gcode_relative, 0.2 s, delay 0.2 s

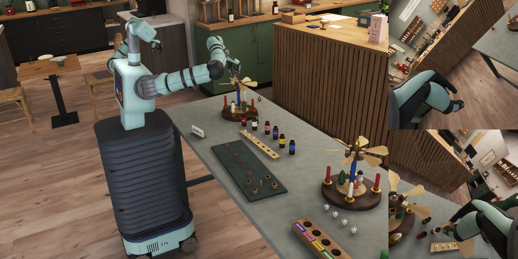R 548 -156 299, -1 -1 -100, 84 -54 0, 2, tips 13 29 104, 13 49 105, 6 38 53. L 319 546 313, 0 0 -100, -100 -9 0, 10, tips 13 -23 104, 13 -56 105, 5 -36 63. Base. Camera -278 -1816 928, 29 84 -45, 93 -36 -10

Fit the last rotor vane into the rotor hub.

T1 G91 G1 X14.7 Y28.5 Z-14.4 A0.0 B0.0 C-8.0 S0.0
T2 G91 G1 X0.1 Y0.3 Z-0.2 A0.0 B0.0 C0.0 S9.9
